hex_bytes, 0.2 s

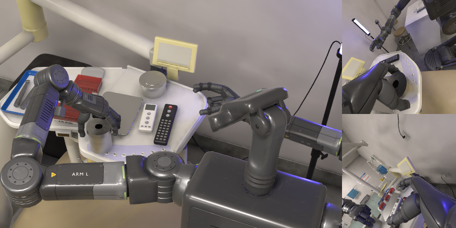R 75 1116 1145, -99 0 -14, -14 0 99, 87, tips 15 -4 125, 24 98 126, 7 98 126, -10 40 66, -21 39 60. L -223 1144 1046, 0 100 -4, -99 -1 -14, 78, tips 15 0 125, 24 -94 126, 7 -93 126, -10 -40 58, -22 -41 52. Camera 1208, -1 72 70, 100 1 0

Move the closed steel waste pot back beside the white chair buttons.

8008008008008008001848008008008008008008008008008008008008008008008027FC76E8008008001CD8008008008008008008008008008007FB814805805811
